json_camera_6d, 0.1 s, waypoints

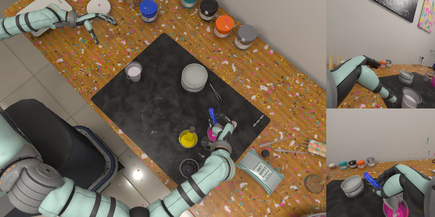R 180 36 921, -39 -49 78, 86 -49 12, 11, tips 13 28 104, 18 51 105, 3 51 105. L -221 -293 1008, 69 67 26, -71 70 7, 81, tips 13 10 103, 18 -89 104, 3 -89 105. Camera 1808, -1 -30 -95
{"right": {"position": [0.180, 0.036, 0.921], "rotation": [-0.328, -0.719, -0.613, 0.862, -0.493, 0.117], "gripper": 0.011, "thumb": [0.013, 0.028, 0.104], "index": [0.018, 0.051, 0.105], "middle": [0.003, 0.051, 0.105]}, "left": {"position": [-0.221, -0.293, 1.008], "rotation": [0.135, 0.234, -0.963, -0.709, 0.702, 0.071], "gripper": 0.081, "thumb": [0.013, 0.010, 0.103], "index": [0.018, -0.089, 0.104], "middle": [0.003, -0.089, 0.105]}}

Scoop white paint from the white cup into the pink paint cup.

{"right": {"position": [0.191, 0.053, 0.907], "rotation": [-0.158, -0.484, -0.861, 0.868, -0.483, 0.113], "gripper": 0.000, "thumb": [0.014, 0.044, 0.098], "index": [0.017, 0.040, 0.102], "middle": [0.003, 0.045, 0.102]}, "left": {"position": [-0.222, -0.292, 1.008], "rotation": [0.136, 0.234, -0.963, -0.711, 0.700, 0.070], "gripper": 0.081, "thumb": [0.013, 0.010, 0.103], "index": [0.018, -0.089, 0.104], "middle": [0.003, -0.089, 0.105]}}
